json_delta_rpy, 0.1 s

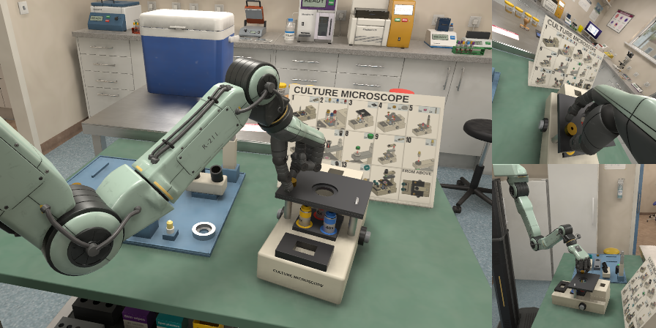R 479 -480 169, 1 -2 -100, 58 -81 2, 8, tips 5 36 148, 36 74 150, 8 53 84, -13 49 75. Camera -233 -367 561, 89 -2 -45, -1 -100 3

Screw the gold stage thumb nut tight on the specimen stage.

{"arm": {"grip": 0.00, "thumb": {"thumb_x": 3.4, "thumb_y": 2.0, "thumb_z": -0.1}, "index": {"index_x": -1.8, "index_y": -2.9, "index_z": -0.1}}}
